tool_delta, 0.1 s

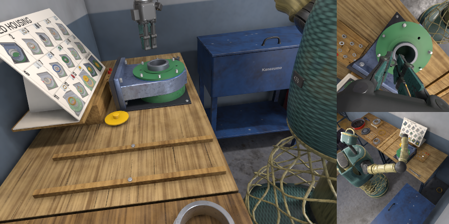R -97 214 818, -2 100 0, 49 1 -87, 15. Base. Camera 1266, -5 55 83, 100 9 0

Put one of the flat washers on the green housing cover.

R518553511499500489497 B500500500
